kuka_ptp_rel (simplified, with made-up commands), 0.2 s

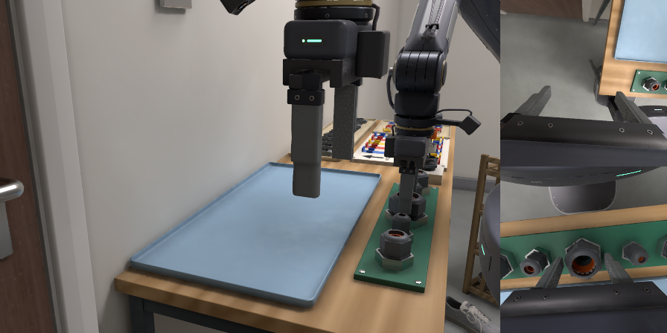R joints -7 41 38 124 -53 52 -94, 302 -18 873, 0 0 -100, 1 100 0, 70. L joints -12 -1 -34 99 -20 74 -18, 341 413 1050, 0 0 -100, 0 -100 0, 110. Torso joints 490. Base. Camera 240 806 1164, 39 -88 -28, -91 -41 -1

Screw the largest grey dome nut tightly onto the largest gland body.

R: PTP_REL {A1 0.91, A2 0.51, A3 1.26, A4 -0.05, A5 -0.74, A6 0.92, A7 -7.05}
R: GRIP(46.9)
